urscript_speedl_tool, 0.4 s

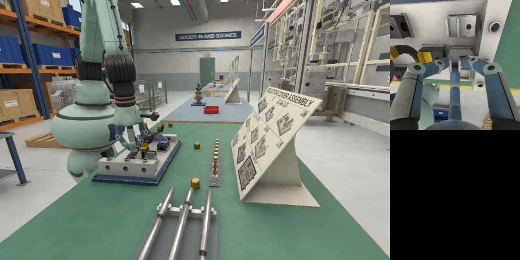R -213 235 575, 0 99 11, -64 8 -76, 17, tips 0 -18 146, 16 9 146, -10 6 144. Base. Camera 1120, 0 29 96, 100 2 0

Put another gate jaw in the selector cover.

speedl(in_tool([0.002, 0.002, 0.018, 0.00, 0.00, 0.00]), a=5)
rq_move(251)
set_thumb([0.000, 0.000, 0.000])
set_index([0.000, 0.000, 0.000])
set_middle([-0.003, 0.000, 0.003])
set_base([0.000, 0.000, 0.000])
